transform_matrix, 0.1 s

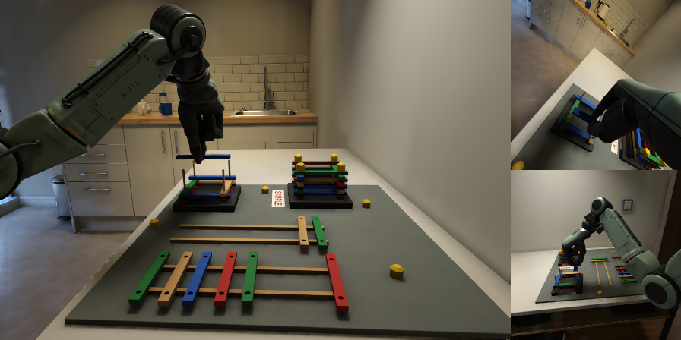R 499 318 138, 2 -1 -100, 15 99 0, 0, tips 20 42 149, 22 70 150, 8 54 76, -13 52 67. Base. Camera 605 -366 284, 2 96 -26, 100 -3 -2
matrix: -0.989 0.148 0.019 0.499 0.148 0.989 -0.007 0.318 -0.020 -0.004 -1.000 0.138; gripper: 0.000; thumb: 0.020 0.042 0.149; index: 0.022 0.070 0.150; middle: 0.008 0.054 0.076; ring: -0.013 0.052 0.067
base: 0.000 0.000 0.000

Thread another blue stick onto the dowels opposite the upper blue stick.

matrix: -0.989 0.147 0.015 0.499 0.147 0.989 -0.001 0.318 -0.014 0.001 -1.000 0.134; thumb: 0.022 0.055 0.145; index: 0.024 0.057 0.146; middle: 0.008 0.053 0.077; ring: -0.013 0.051 0.068
